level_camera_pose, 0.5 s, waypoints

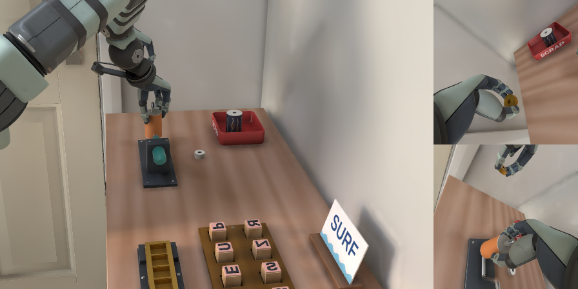R -129 514 1223, 1 100 0, 53 -1 85, 34, tips 13 16 104, 20 62 105, 5 63 105, -8 36 47. L -177 457 1386, 0 100 0, -80 0 -60, 23, tips 13 -21 104, 20 -56 105, 6 -57 105, -9 -36 47. Base. Camera 1415, 1 43 90, 100 -3 0
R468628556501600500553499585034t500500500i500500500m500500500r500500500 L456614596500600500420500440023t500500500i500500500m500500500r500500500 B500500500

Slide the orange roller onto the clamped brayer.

R468621556501600500554500584045t500494500i500506500m500505500r500499504 L456614596500600500420500440007t500485496i499505499m499509497
